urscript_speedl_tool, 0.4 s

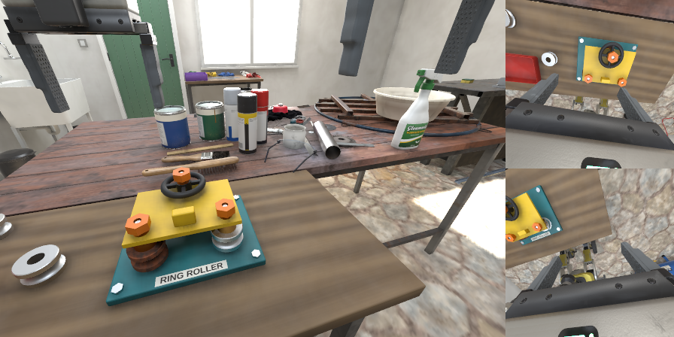R 157 11 245, 0 100 0, 98 0 18, 110. L -188 57 280, 0 100 0, 98 0 18, 110. Base. Head -10 30. Camera 1120, 0 50 87, 100 0 0

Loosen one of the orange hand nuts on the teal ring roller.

speedl(in_tool([0.000, 0.002, 0.000, 0.00, 0.00, 0.00]), a=5) # right
rq_move(0) # right
speedl(in_tool([0.000, 0.002, 0.000, 0.00, 0.00, 0.00]), a=5) # left
rq_move(0) # left
set_base([0.000, 0.000, 0.226])
set_head([0.00, 0.00])
